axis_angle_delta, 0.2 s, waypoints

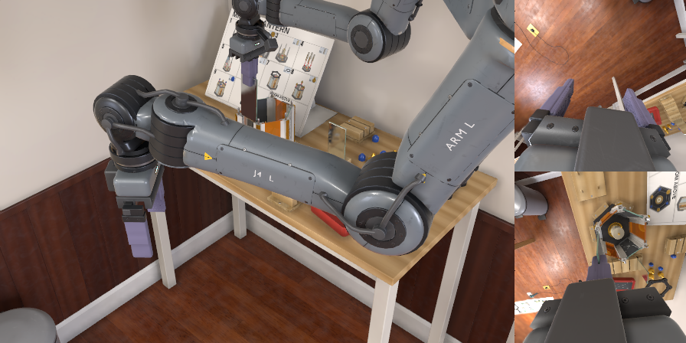R 383 -583 270, 5 -5 -100, -67 -74 0, 2. L 496 63 345, 0 0 -100, 0 -100 0, 94. Base. Camera 282 712 917, 6 -81 -58, -100 -5 -3

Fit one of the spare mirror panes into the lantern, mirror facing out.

right position: 0.5 -0.5 -0.5; rotation: 0.68 0.73 -0.01 3.6; gripper: 0.0
left position: 0.0 0.0 0.0
base: 0.0 0.0 0.0
